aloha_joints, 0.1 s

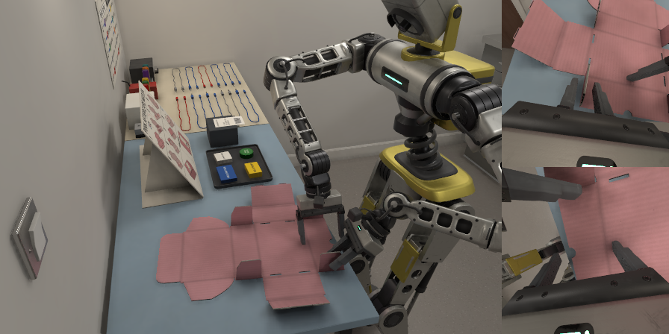R joints 87 0 -123 95 82 -41 19, 330 96 20, -2 28 -96, 99 -16 -6, 96. L joints -9 55 -38 134 -3 -58 56, 351 203 40, 68 -13 -72, -18 -98 0, 28. Torso joints 451. Base. Camera 744 890 789, -23 -82 -52, -96 29 -3
[-0.159, 0.956, -0.660, 2.331, -0.044, -1.007, 0.979, 0.26, 1.520, -0.004, -2.153, 1.651, 1.427, -0.709, 0.323, 0.87, 0.451, 0.000, 0.000, 0.000]

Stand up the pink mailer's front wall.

[-0.155, 0.958, -0.659, 2.331, -0.037, -1.008, 0.977, 0.26, 1.502, -0.001, -2.154, 1.629, 1.456, -0.705, 0.284, 0.87, 0.450, 0.000, 0.000, 0.000]
